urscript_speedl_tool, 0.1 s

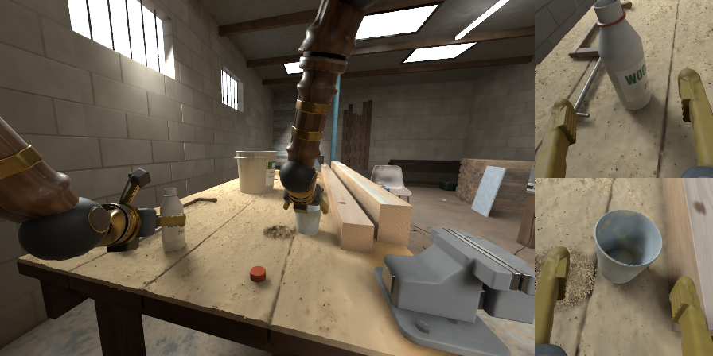R 115 170 535, 25 56 79, 95 0 -31, 100. L -255 166 404, -10 34 93, 99 0 11, 100. Camera 278, 0 16 99, 100 -1 0

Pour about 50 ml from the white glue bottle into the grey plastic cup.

speedl(in_tool([-0.039, 0.002, 0.163, 0.03, 0.42, 0.05]), a=5) # right
rq_move(0) # right
speedl(in_tool([0.007, 0.006, 0.177, 0.00, 0.00, 0.00]), a=5) # left
rq_move(0) # left
